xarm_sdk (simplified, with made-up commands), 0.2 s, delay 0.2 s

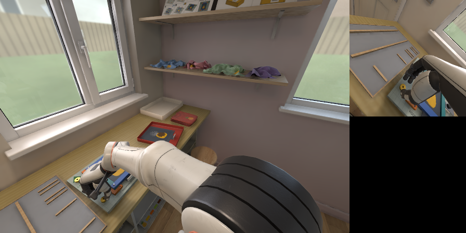R 482 95 862, 0 -1 -100, 84 54 -1, 31, tips 21 41 176, 33 93 178, 9 92 178, -14 57 93, -30 56 84. Base. Camera 7 95 1452, 64 -59 -49, -68 -73 0
arm.set_servo_cartesian([481.6, 95.4, 862.5, -179.5, 0.7, 122.6])
arm.set_gripper_position(191)
arm.move_thumb(21.1, 40.5, 176.4)
arm.move_index(33.3, 92.6, 178.2)
arm.move_middle(8.8, 92.3, 177.9)
arm.move_ring(-13.7, 56.8, 93.4)
arm.move_little(-30.0, 55.7, 84.4)
base.move(0.0, 0.0, 0.0)

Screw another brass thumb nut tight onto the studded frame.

arm.set_servo_cartesian([481.7, 95.2, 856.8, -179.8, 0.4, 123.3])
arm.set_gripper_position(188)
arm.move_thumb(20.3, 40.5, 176.6)
arm.move_middle(8.8, 92.2, 177.9)
arm.move_ring(-13.8, 56.7, 93.4)
arm.move_little(-29.6, 55.7, 84.4)
base.move(-0.1, 0.1, 0.0)
